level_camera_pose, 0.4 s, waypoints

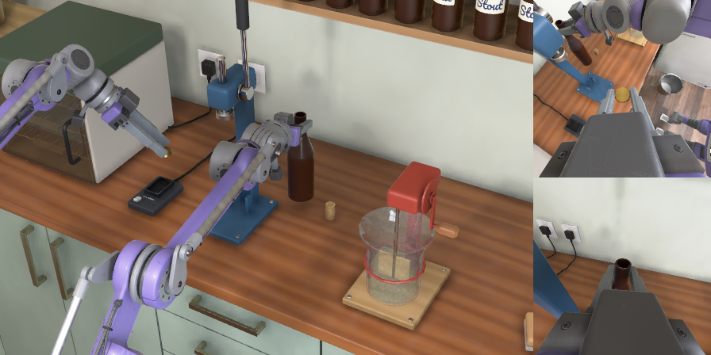R 35 1031 1643, 35 34 87, 93 0 -37, 27. L -247 953 1451, 65 76 -1, -2 0 -100, 28. Camera 1264, -2 58 81, 100 4 0
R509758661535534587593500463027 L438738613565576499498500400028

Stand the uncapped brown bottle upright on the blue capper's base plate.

R504757656534534588593500464000 L438738612565576499498500400000
